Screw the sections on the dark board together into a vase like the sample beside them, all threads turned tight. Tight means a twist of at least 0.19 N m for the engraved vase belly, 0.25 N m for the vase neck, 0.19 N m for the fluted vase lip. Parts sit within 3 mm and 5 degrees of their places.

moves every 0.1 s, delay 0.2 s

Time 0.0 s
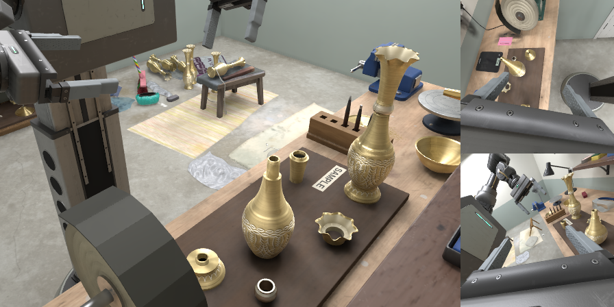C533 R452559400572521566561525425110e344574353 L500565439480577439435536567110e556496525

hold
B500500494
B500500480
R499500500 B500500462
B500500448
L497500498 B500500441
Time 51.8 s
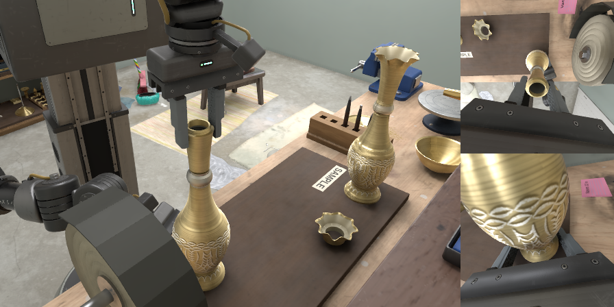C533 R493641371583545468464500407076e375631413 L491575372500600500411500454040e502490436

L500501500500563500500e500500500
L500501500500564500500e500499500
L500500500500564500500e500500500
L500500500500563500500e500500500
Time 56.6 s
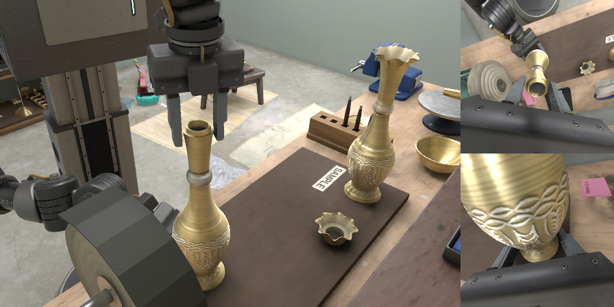C533 R493641371583546468464500407076e375631413 L491575372500600500596500530042e507498433

hold
L500500500500501500492
hold
hold
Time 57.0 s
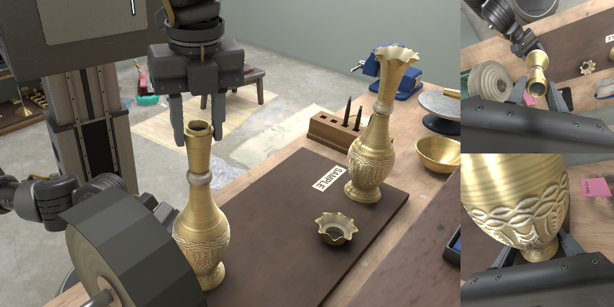C533 R493641371583546468464500407076e375631413 L491575372500600500596500529041e506498433

L500500500500523500500e497493504
L500500500500547500500
L500500500500559500500
L500500500500559500500
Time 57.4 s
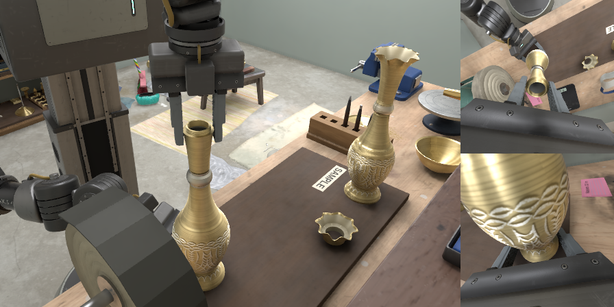C533 R493641371583546468464500407076e375631413 L491575372500600500600500508041e506497433

L501500500500559500500e492486506
L501500500500559500500
L500500500500560500500e496494503
L500500500500560500500e500499500
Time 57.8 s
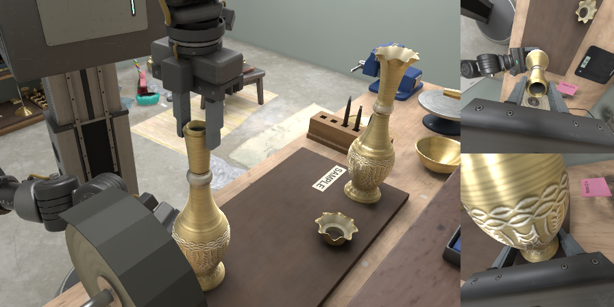C533 R493641371583546468464500407076e375632413 L491575372500600500572500431041e503492435

L501500500500559500500e501500500
L501500500500560500500e500500500
L500500500500560500500e500500500
L500500500500560500500e500500500
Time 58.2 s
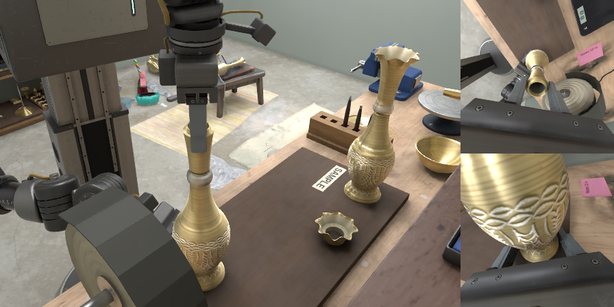C533 R493641371583546468464500407076e375631413 L491575372500600500497500400041e502490436

L500500500500559500500e500500500
L500500500500559500500e500500500
L501500500500560500500e500500500
L500500500500560500500e499500500
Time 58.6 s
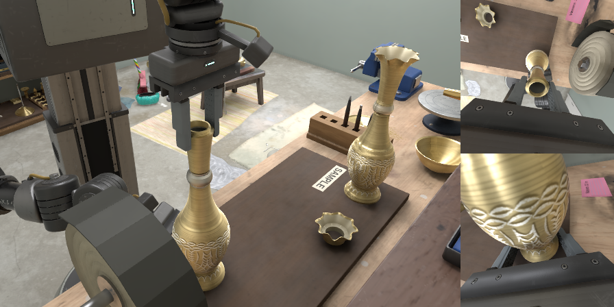C533 R493641371583546468464500407076e375631413 L491575372500600500423500436041e502490436

L500500500500560500500e499499501
L500500500500559500500e499499500
L500500500500560500500e500500500
L500500500500560500500e500500500
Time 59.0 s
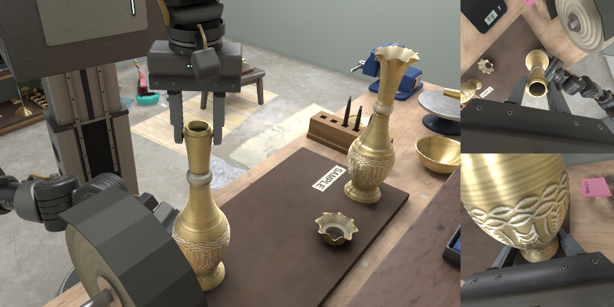C533 R493641371583545468464500407076e375631413 L491576372500600500403500526041e502490436

L500500500500559500500e500500500
L500500500500560500500e500500500
L500500500500560500500e500500500
L500500500500560500500e500500501
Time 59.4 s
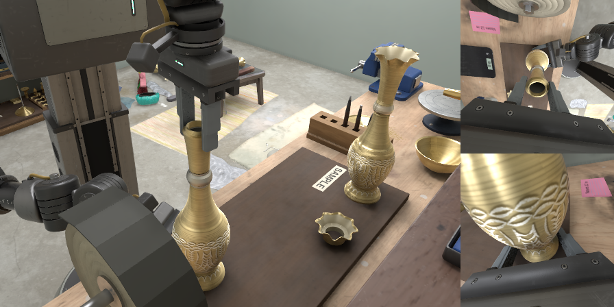C533 R493641371583545468464500407076e375631413 L491576372500600500445500584041e502490436

L500500500500560500500e499499501
L500500500500556500513
L500500500500536500500
L500500500500515500500
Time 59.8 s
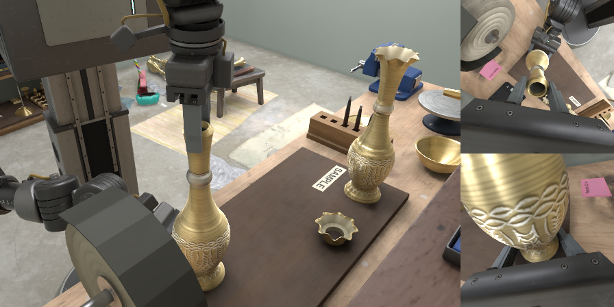C533 R493641371583545468464500407076e375632413 L491576372500600500526500597041e502490436

hold
L500500500500496500500
L500500500500475500500
L500500500500452500500
